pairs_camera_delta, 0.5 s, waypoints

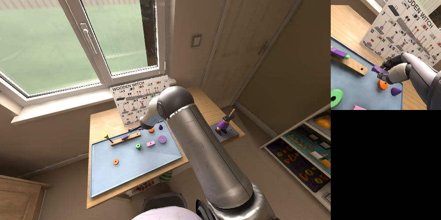R -149 111 718, -16 68 71, -24 -73 64, 9, tips 13 28 104, 20 49 105, 5 49 105, -8 34 51. Base. Head -7 49. Camera 719, 0 -66 -75

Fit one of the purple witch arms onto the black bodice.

position x=+74 y=-20 z=-20 rotation rx=+0.1 ry=+16.9 rz=+18.3 grip=-9 thumb thumb_x=+1 thumb_y=+10 thumb_z=-3 index index_x=-1 index_y=-6 index_z=-2 middle middle_x=+0 middle_y=-5 middle_z=-2 ring ring_x=+0 ring_y=+1 ring_z=-2 | base forward=+0 left=+0 turn_left=+0.0 | head pan=-0.6 tilt=+0.0
